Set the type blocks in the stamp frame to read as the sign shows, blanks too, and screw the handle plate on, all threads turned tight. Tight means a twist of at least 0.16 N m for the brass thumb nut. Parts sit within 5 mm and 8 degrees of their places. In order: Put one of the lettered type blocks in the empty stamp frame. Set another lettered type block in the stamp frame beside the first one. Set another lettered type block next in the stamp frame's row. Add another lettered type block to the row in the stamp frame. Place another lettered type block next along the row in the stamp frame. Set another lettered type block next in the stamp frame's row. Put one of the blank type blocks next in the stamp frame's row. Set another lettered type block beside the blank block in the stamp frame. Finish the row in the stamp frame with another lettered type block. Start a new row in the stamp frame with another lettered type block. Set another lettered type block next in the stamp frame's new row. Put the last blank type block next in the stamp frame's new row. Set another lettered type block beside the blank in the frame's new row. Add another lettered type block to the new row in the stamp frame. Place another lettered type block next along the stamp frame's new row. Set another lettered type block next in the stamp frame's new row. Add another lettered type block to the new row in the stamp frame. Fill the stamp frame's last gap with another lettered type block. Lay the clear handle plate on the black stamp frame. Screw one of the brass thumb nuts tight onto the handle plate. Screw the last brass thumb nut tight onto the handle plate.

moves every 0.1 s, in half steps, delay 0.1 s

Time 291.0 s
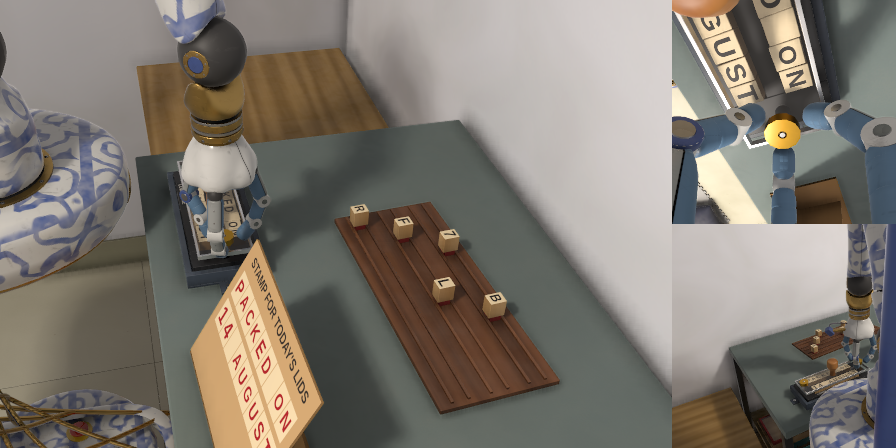C537 R471658453500600500584500446032t500476647i521512647m479512647e431525466

R500500500502394501500
R501500498501394498500
R500500500501392498500
R500500500500392500500
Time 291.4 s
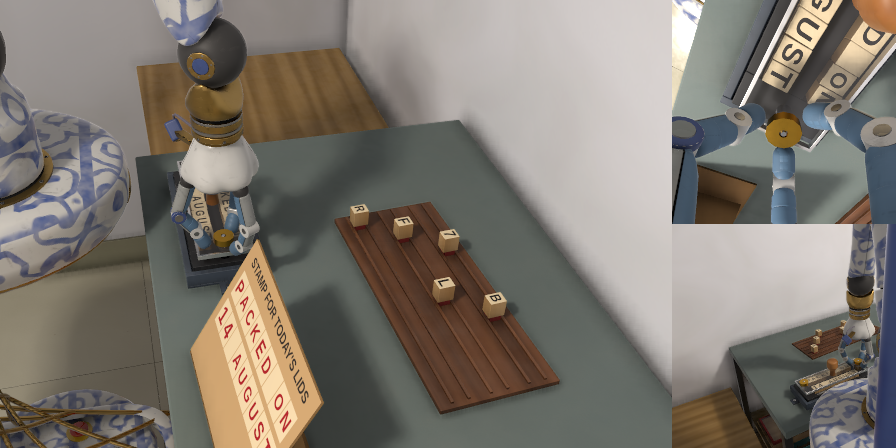C537 R471658453500600500593500536032t500476647i521512647m479512647e431525461

R500498500500394500500
R500498500500392500500
R498500499500392500500
R500500500502392501500
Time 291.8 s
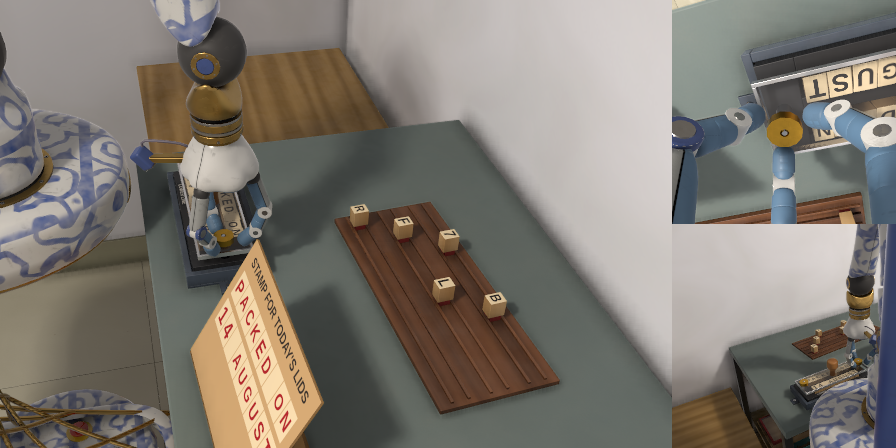C537 R471658453500600500537500593032t500476647i521512647m479512647e430525456

R500500500502392501500
R500500500501392498500
R500500500501394498500
R500500500500392500500e497502483
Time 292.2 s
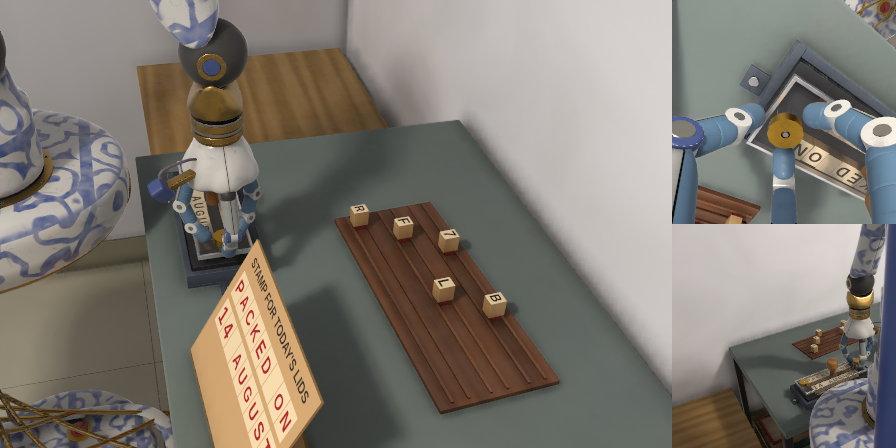C537 R471658453500600500457500590032t500476647i521512647m479512647e430525451

R500500500500394500500
R500500500501394498500
R499498497503400499500
R498498499502438501500
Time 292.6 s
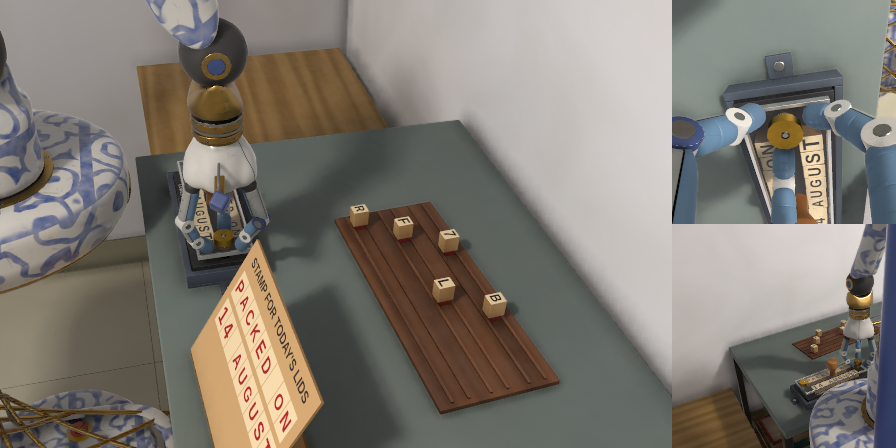C537 R471658453500600500408500539032t500476647i521512647m479512647e429526446

R500500500500480500500
hold
hold
R499498502500502500500t500503500i497499500m503499500
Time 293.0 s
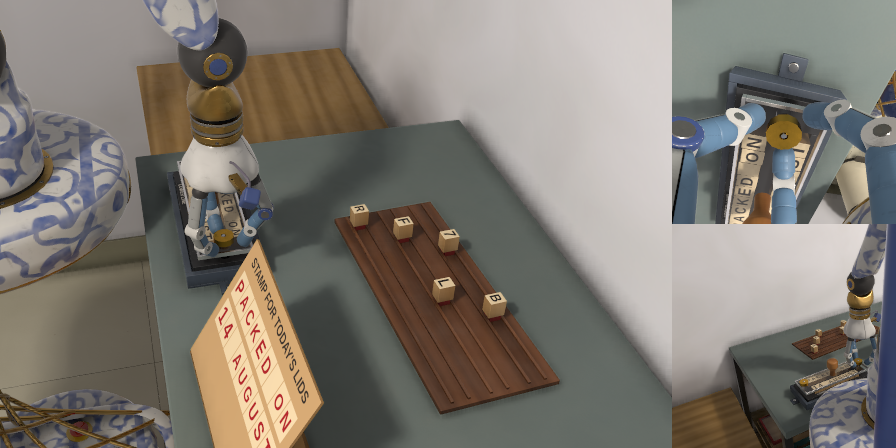C537 R471658453500600500400500502032t500476647i521512647m479512647e429526444

R499498502500506500500t500506500i495498500m505498500e496500494
R500498500500518500500m505497500e496502489
R500498500500536500500t500504500i495497500m504497500
R499498502500566500500t500503498i497498498m504497498
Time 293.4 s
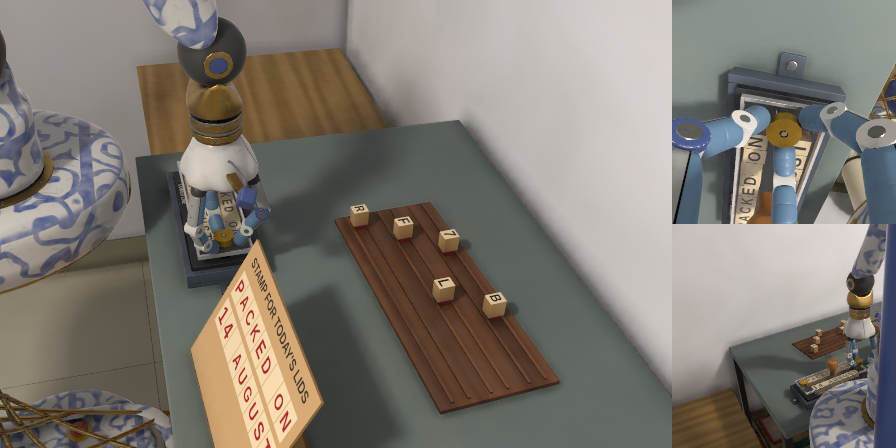C537 R471658453500600500400500506026t500480647i519511647m482511647e428527443

R500500500499596502500t500506497i493496496m508495496
R500500500499608502500t500507496i492496495m508495495
R500498500498610499500t500508496i491495495m509495495
R500498500498610499500t500509496i489495495m509494495
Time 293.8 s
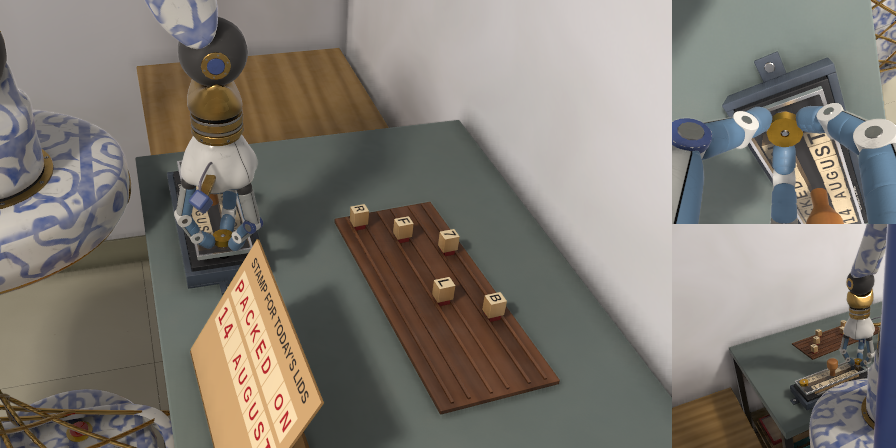C537 R471658453500600501426499567021t500481646i517509646m484509646e429526447

R500498500499612502500t500509496i488494494m510494494
R500498500499610502500t500510496i487494494m511493494
R500498500500610500500
R499498502500610500500
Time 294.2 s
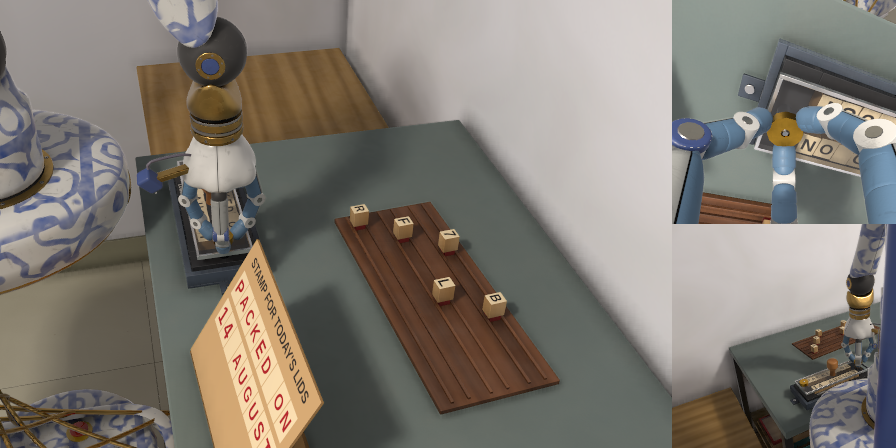C537 R471658453500600500501500600020t500482646i516509646m485509646e429525453

R500498500499610502500
R502498501499610502500
R502498501500612500500
R500498500498610499500
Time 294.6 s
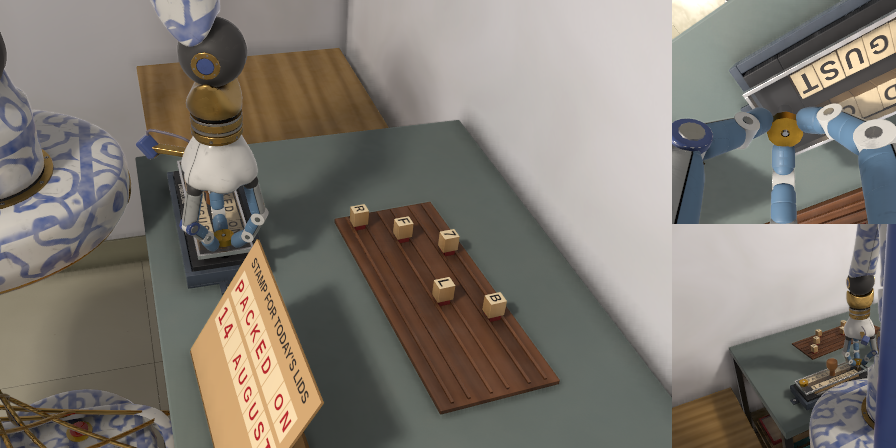C537 R471658453500600500576500565020t500482646i516509646m485508646e430525457

R500498500497610501500i488493494m511495495
R500498500500610500500
R502500501500610500500
R502500501500610500500
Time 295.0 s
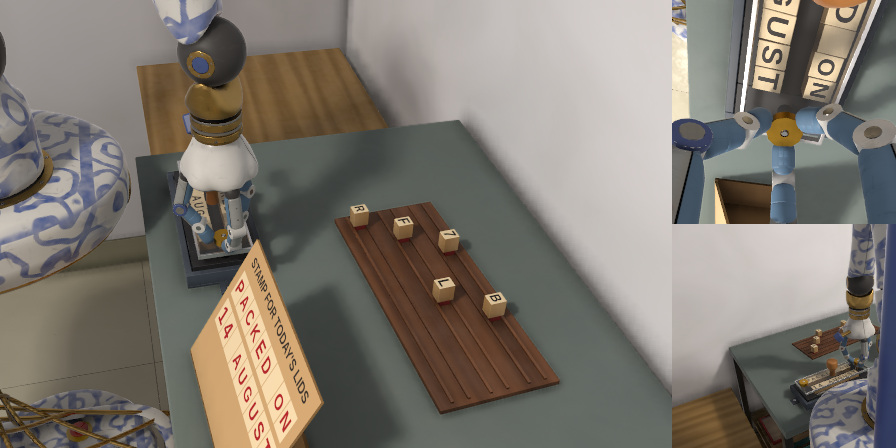C537 R471658453500600500599500487020t500482646i516509646m485508646e430525462

R502498501500610500500
R500498500499610502500
R502500501499612502500
R503500499500610500500
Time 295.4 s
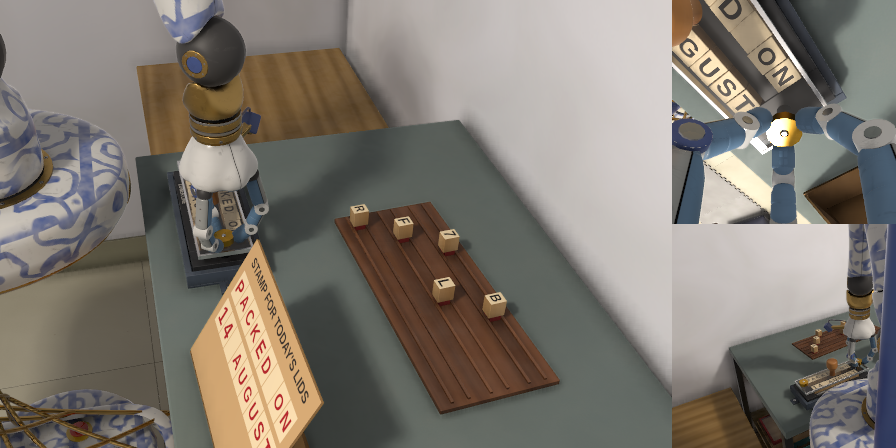C537 R471658453500600500556500417020t500482646i516509646m484508646e431526467

R501498498500610500500i489493494m512495494
R501500498499610502500
R500500500499610502500
R500500500497610501500
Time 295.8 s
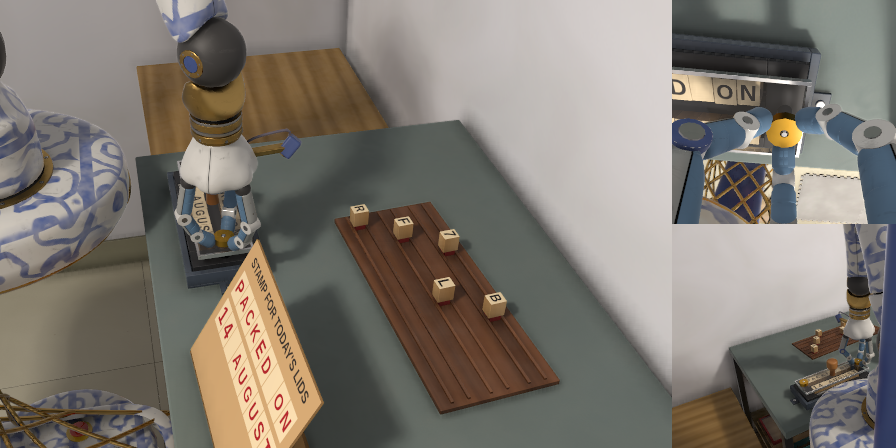C537 R471658453500600501474500403020t500482646i516509646m484509646e432527472

R500500500497608501500
R501500498500608500500
R501500498500612500500
R500500500499612502500e508516548
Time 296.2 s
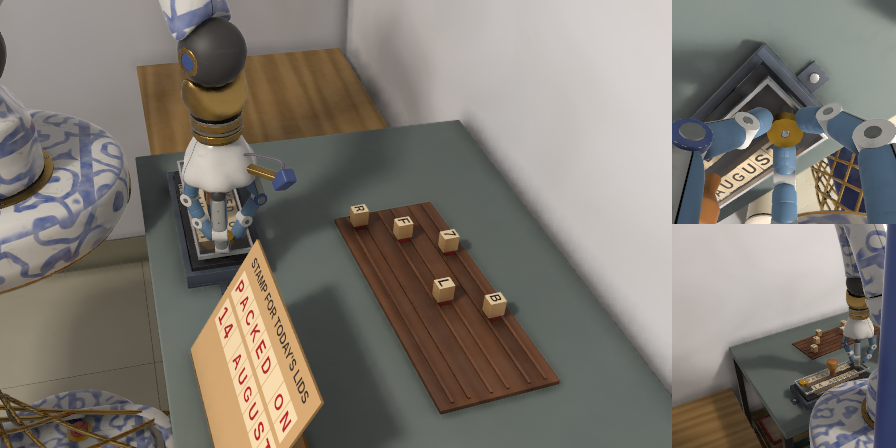C537 R471658453500600500411500455020t500482646i516509646m485509646e433528479

R500500500499602502500
R500500500500562500500e506514534
R500500500500522500500
Rt500508496i489495495m509495496
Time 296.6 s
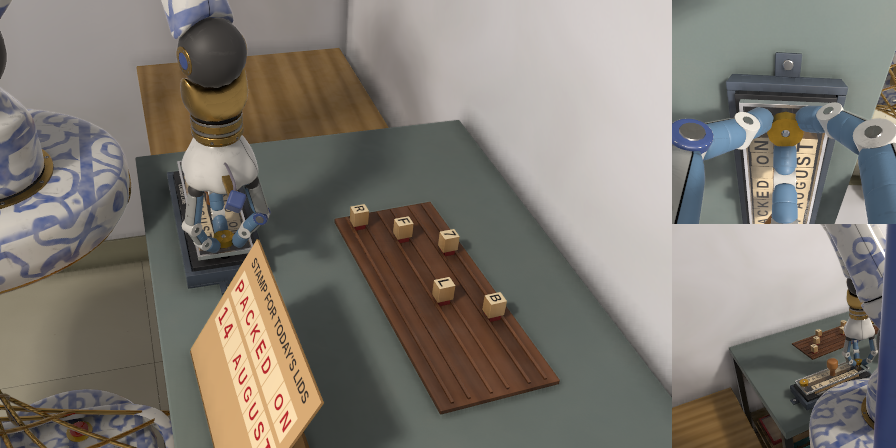C537 R471658453500600500402500520020t500482646i517509646m485509646e435531488

Rt500506497i491497496m506496497
Rt500505498i493497497m505497498
R500500500500498500500t500502499i498499499m502499499
R500500500500496500500t500499500i500499500m500501500
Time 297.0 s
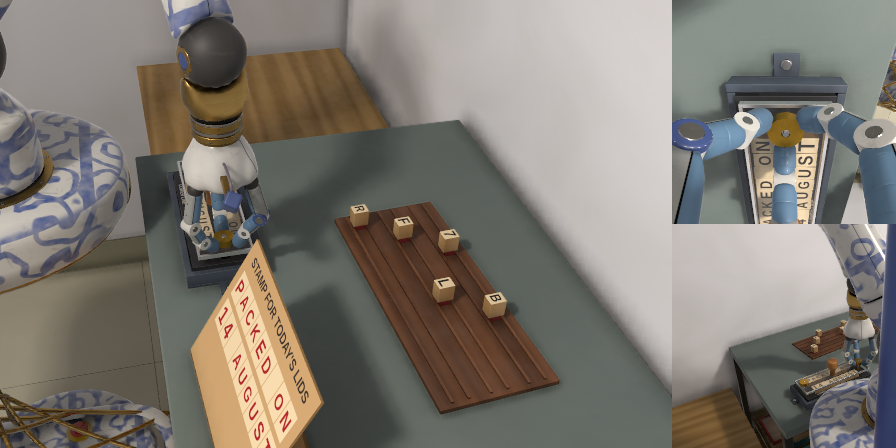C537 R471658453500600500403500524020t500482646i517509646m485509646e435532489

R500500500500492500500t500499500i501500500m499501500
R500500500500486500500t500498500i502500500m499501500
R500500500500466500500t500498500i502501500m498501500
R500500500500444500500t500497500i503501500m497502500
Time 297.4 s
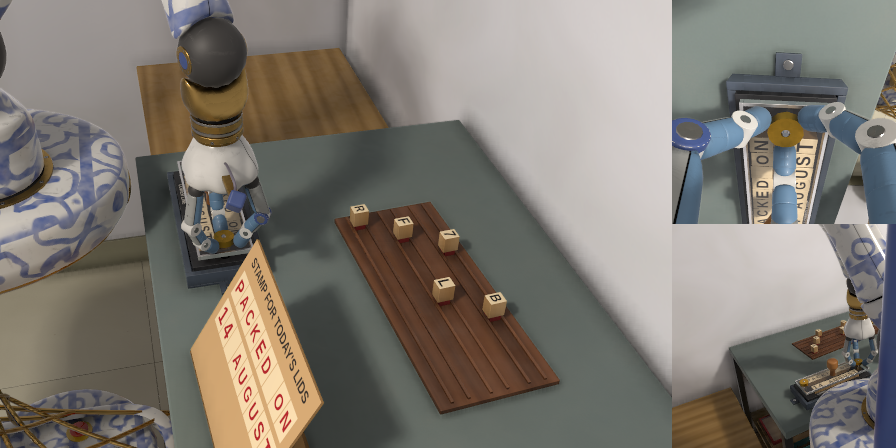C537 R471658453500600500402500518024t500480646i518510646m483510646e435531488

R500498500501420498500
R500498500501402498500t500497500i501501500
R498500499500394500500m498501500
R500500500500392500500i500501500
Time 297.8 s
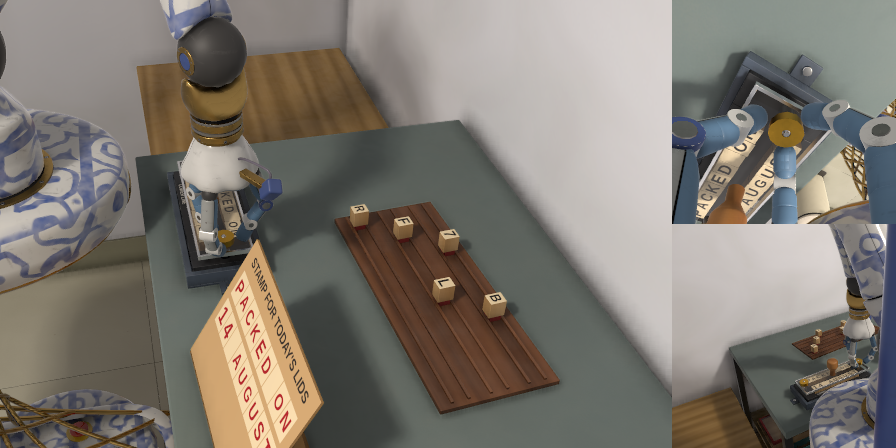C537 R471658453500600500405500470029t500478646i521511646m481512646e434529482

R500498500501392498500m499500500
R500498500501392498500
R500500500500394500500
R500500500500392500500
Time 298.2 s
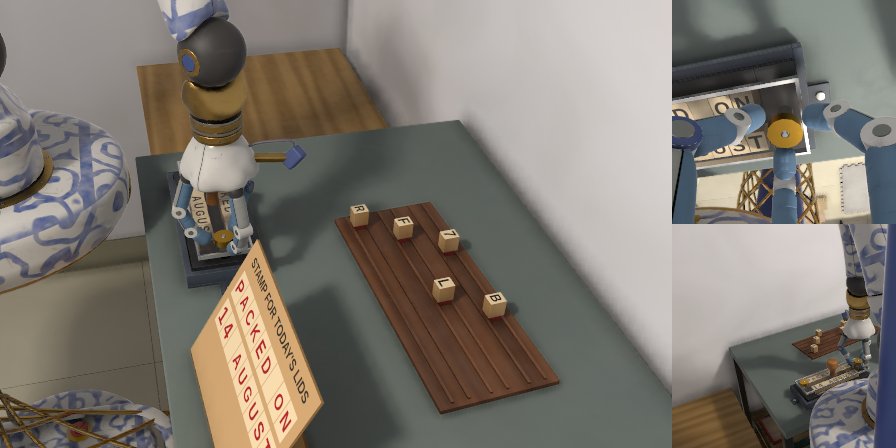C537 R471658453500600500457500410032t500476646i521512646m479512646e432527475

R500498500501394498500
R498498499503394499500
R498500499502394501500
R500500500500392500500
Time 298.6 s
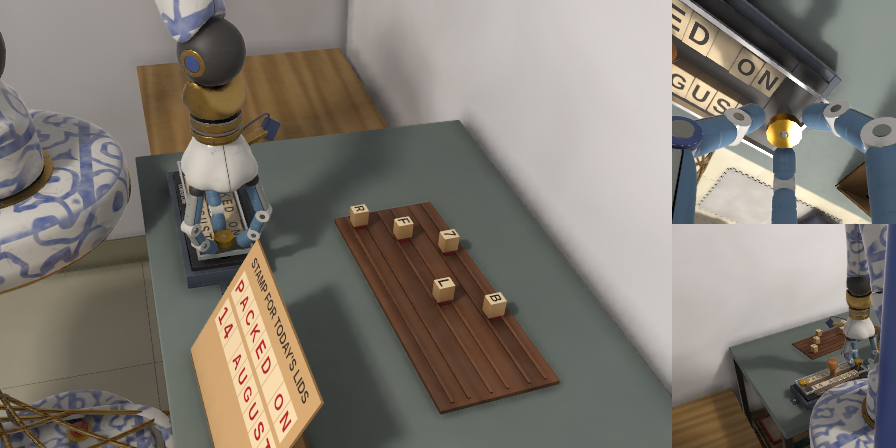C537 R471658453500600500547500412032t500476646i521512646m479512646e431526469

R500500500501392498500
R500500500501392498500
R500500500500392500500
R500500500500392500500
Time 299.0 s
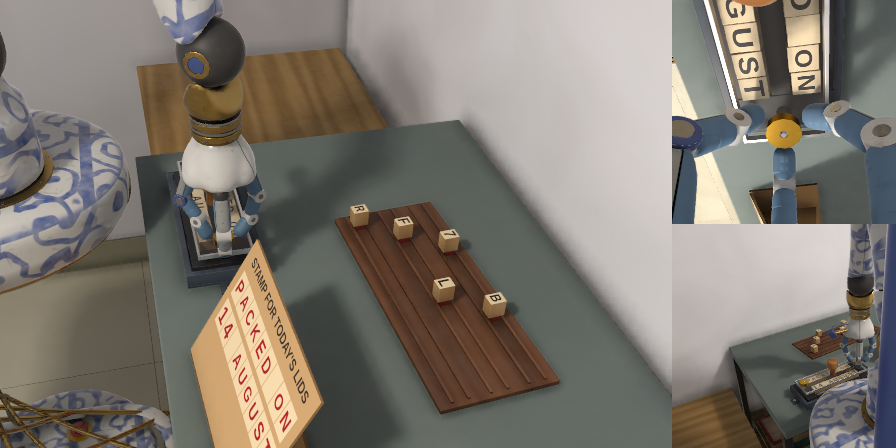C537 R471658453500600500593500464032t500476646i521512646m479512646e431525464

R500498500500392500500
R501498498500392500500
R500500500500394500500
R500500500503394499500
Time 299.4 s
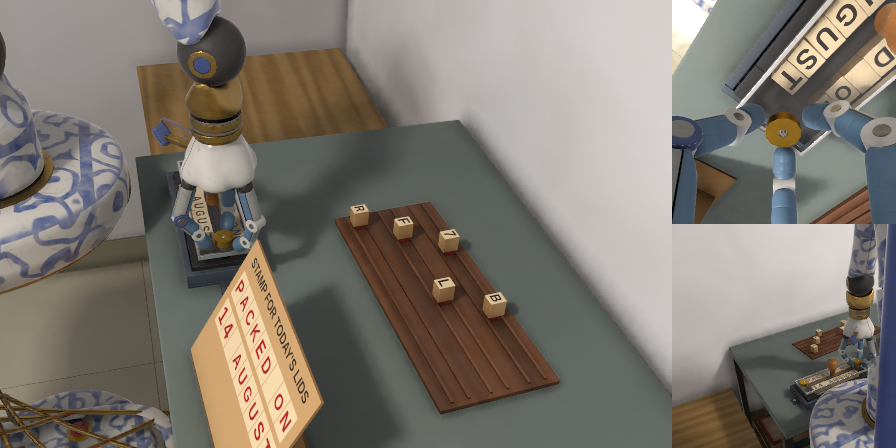C537 R471658453500600500584500554032t500476646i521512646m479512646e430525459

R500500500503392499500
R500500500500392500500
R500500500500392500500
R500500500501392498500
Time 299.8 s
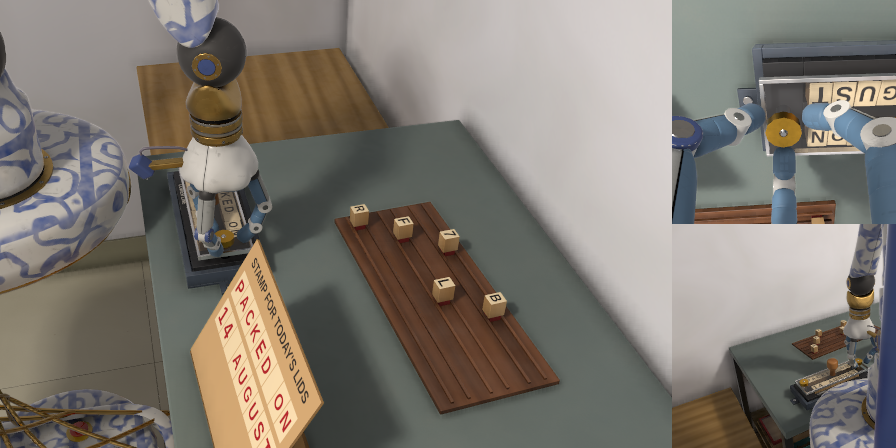C537 R471658453500600501528499596032t500476646i521512646m479512646e430525454

R498500499501394498500
R498500499500392500500
R500500500500392500500
R500498500500392500500
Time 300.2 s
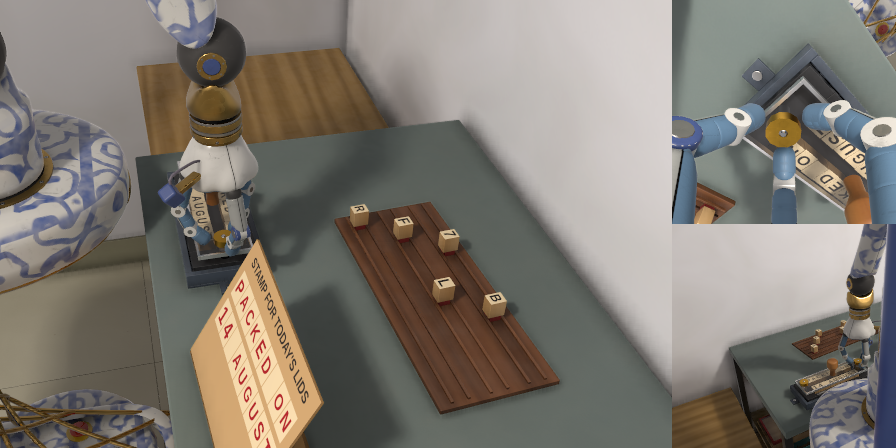C537 R471658453500600500439500579032t500476646i521512646m479512646e429526449

R500498500501392498500
R500500500503400499500
R500500500500440500500
R501500498500478500500
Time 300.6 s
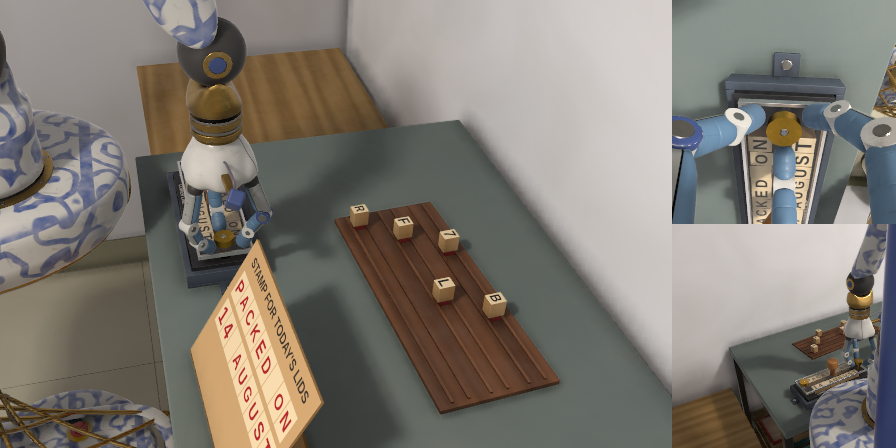C537 R471658453500600500401500512032t500476646i521512646m479512646e428527443

R500500500
hold
R500500500500502500500t500502500i498499500m502499500
Rt500504500i496498500m504498500
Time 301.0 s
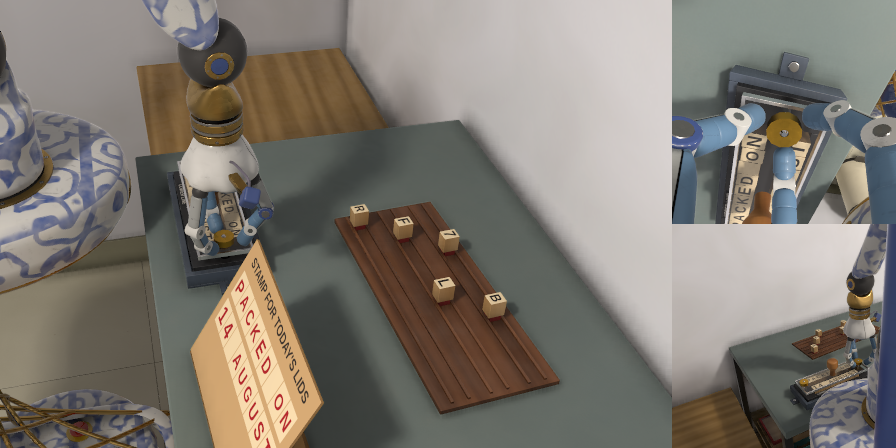C537 R471658453500600500400500502032t500476646i521512646m479512646e428527442

R500498500500506500500t500504500
R499498497500518500500t500504500i496498500m504498500
R498498499500536500500t500501500i499499500m501499500
R500500500500566500500t500503499i495497498m505497498
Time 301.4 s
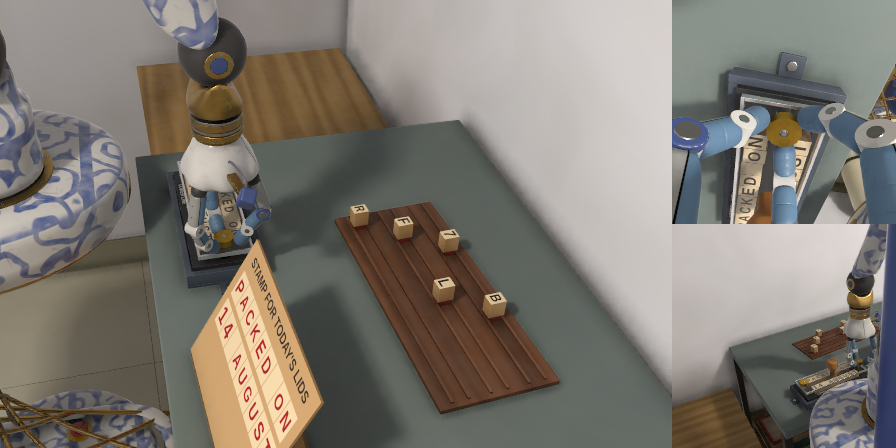C537 R471658453500600500400500508024t500480646i517510646m482511647e428527443

R500500500499596502500t500505497i493496496m507495496
R500500500499608502500t500507497i492496496m508495496
R502500501498610499500t500507497i492497496m508494496
R502498501498610499500t500507497i490496496m509493495
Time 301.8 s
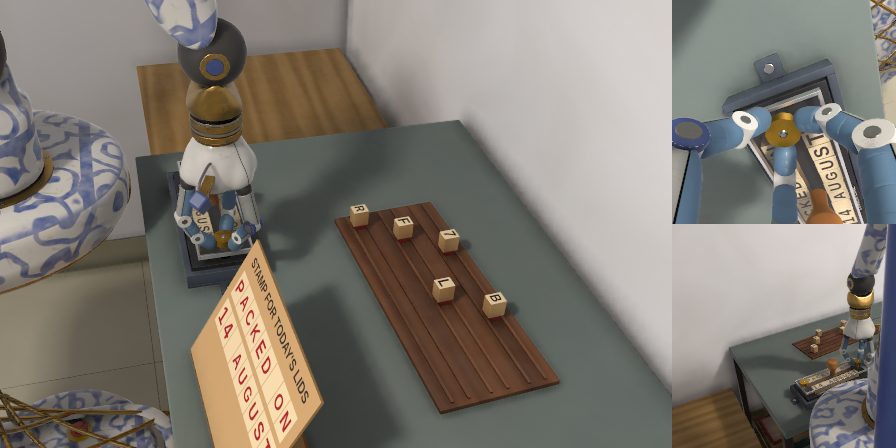C537 R471658453500600501426499567021t500481646i516508645m484510646e429526447

R500498500499610502500t500508497i489495495m510492495
R500500500499610502500t500508496i488495494m511491494
R502500501500610500500
R502498501500610500500
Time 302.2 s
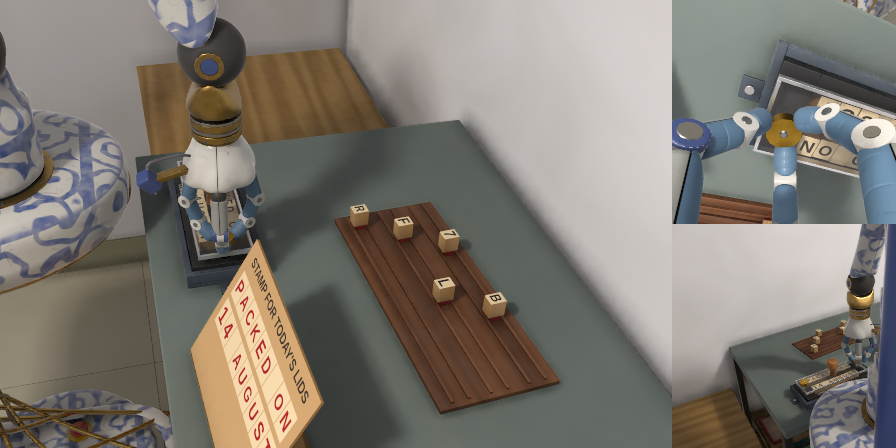C537 R471658453500600500501500600020t500482645i516508646m485510646e430525453

R501498498499610502500i488496494m510492494
R501500498499610502500
R501500498500608500500
R500498500500610500500
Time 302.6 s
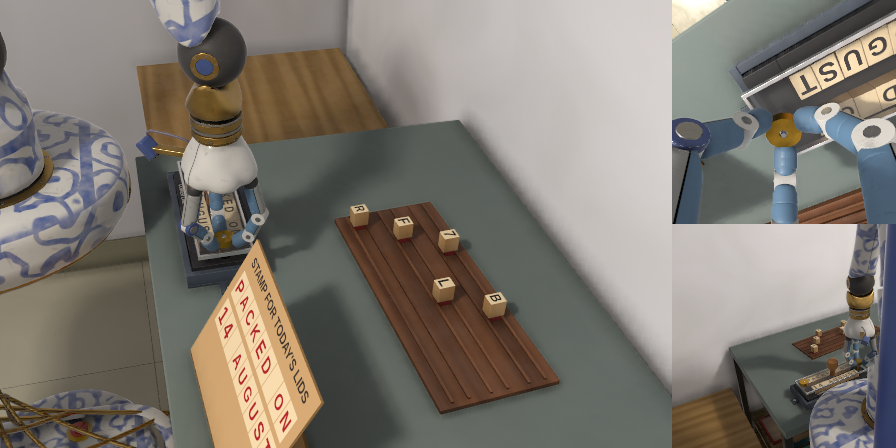C537 R471658453500600500575500566020t500482645i516507645m485510646e430525457

R500498500499610502500
R500500500499612502500
R501500498499610502500
R501498498499610502500i488497495m510491495
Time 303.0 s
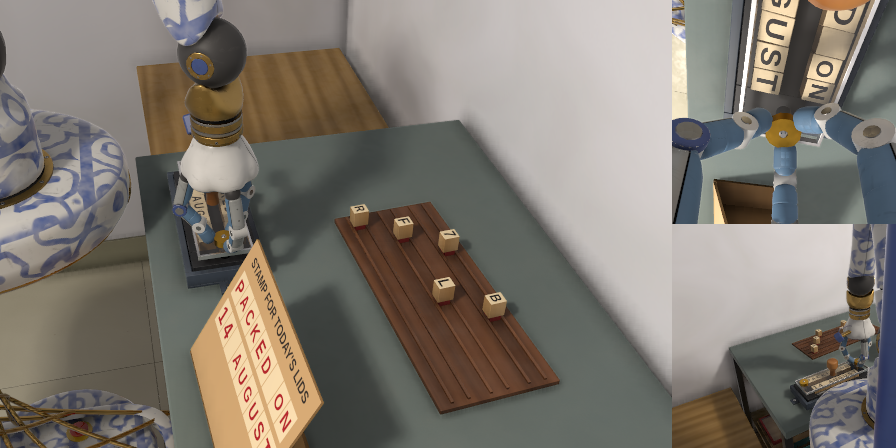C537 R471658453500600500600500497020t500482645i516507645m485510646e431525462

R500498500500610500500
R498500499500610500500
R498500499499612502500
R500500500499610502500
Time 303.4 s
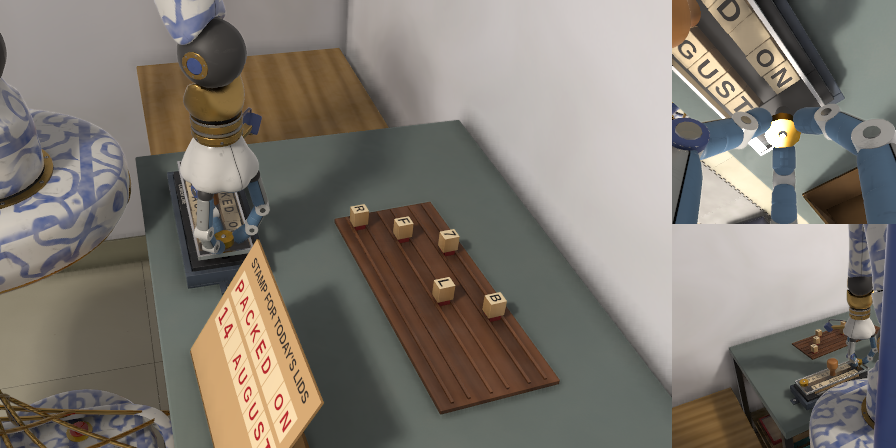C537 R471658453500600501564500423020t500481645i515508645m484509646e432526467

R500500500499608502500
R499500502499610502500
R499500502500612500500
R499500502500610500500
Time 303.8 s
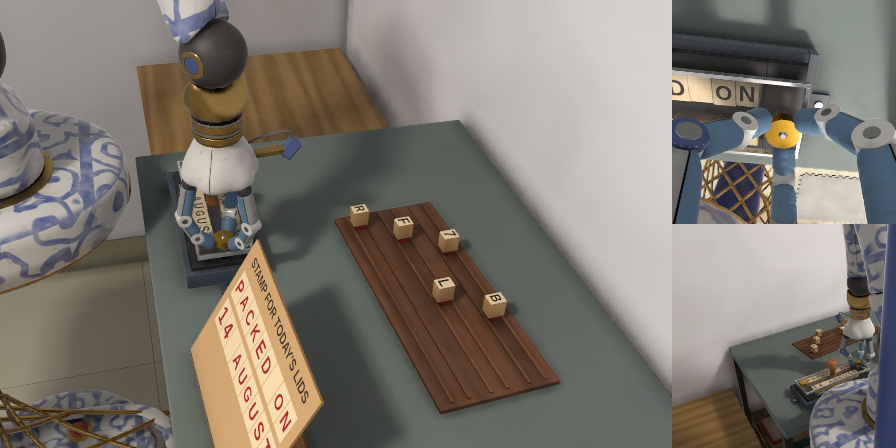C537 R471658453500600500475500403020t500482645i515508645m484509646e433527473

R500500500499610502500
R500500500499610502500e506512543
R500500500499612502500
R500500500499610502500t500507497i489499496m509490494
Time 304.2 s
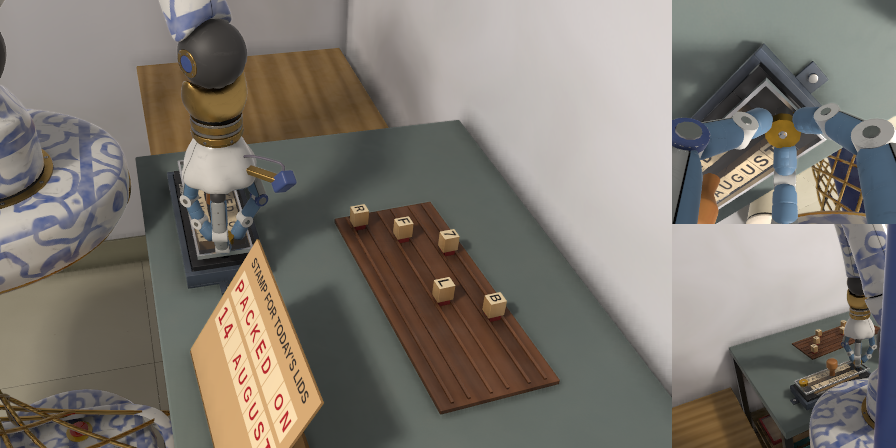C537 R471658453500600501411500455020t500482645i515507645m484510646e434529480

R502500501497602501500t500506498i490501497m507490495
R502500501498562499500t500505498i490504497m504487495
R502500501500524500500t500506498i488502496m504484495
Rt500508497i488499495m504482494
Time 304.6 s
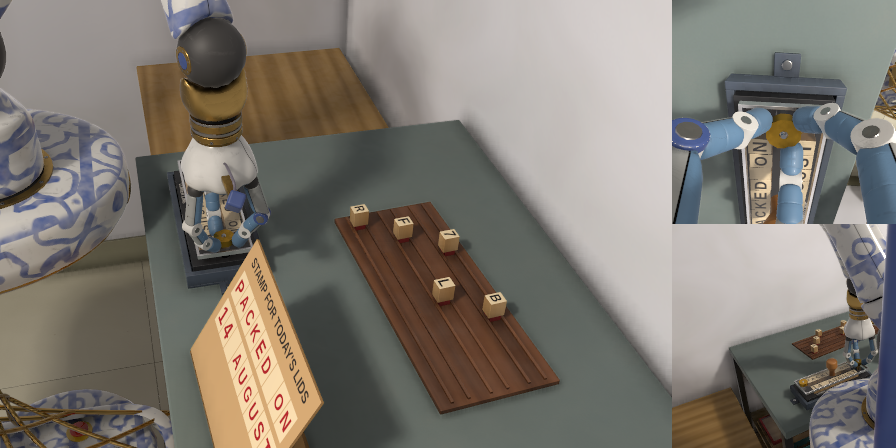C537 R470658453500600500402500522020t500481645i515508645m488514645e435531488

Rt500509496m504481493
hold
R500500500500500500500
hold
hold
